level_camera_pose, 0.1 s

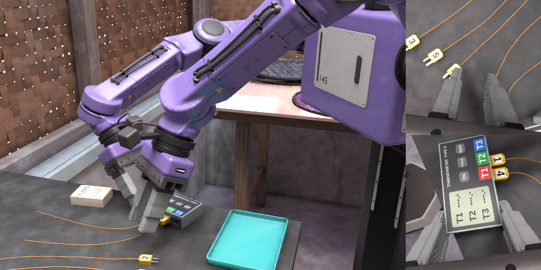R -108 416 745, 49 79 -36, -59 0 -80, 64. L -99 377 594, -36 91 -22, -52 0 85, 30. Camera 437, 0 36 93, 100 0 0
R473604436549579464441500420064 L475594399464591478448500585030

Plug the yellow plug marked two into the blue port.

R473604436549579463441500420052 L474595396460591486467500594033
